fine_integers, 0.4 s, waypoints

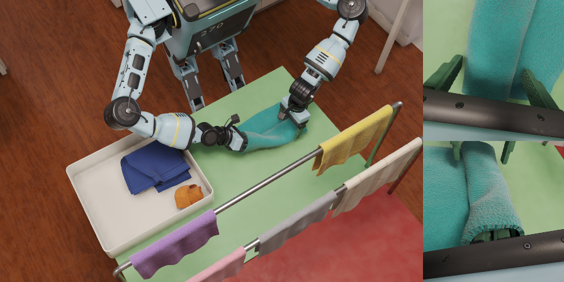R 464 -88 829, 31 80 -52, 90 -6 43, 3. L 472 53 817, 1 -17 -99, -100 0 -1, 92. Base. Camera 1150 -612 2372, -44 22 -87, 51 86 -4
46384,-8825,82926,-16067,-18965,-13224,346,47193,5283,81669,21315,-21429,1895,9236,0,0,0

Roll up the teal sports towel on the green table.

46379,-8822,82929,-16059,-18975,-13222,326,47213,5374,80377,21322,-21426,1886,9236,2,-9,0
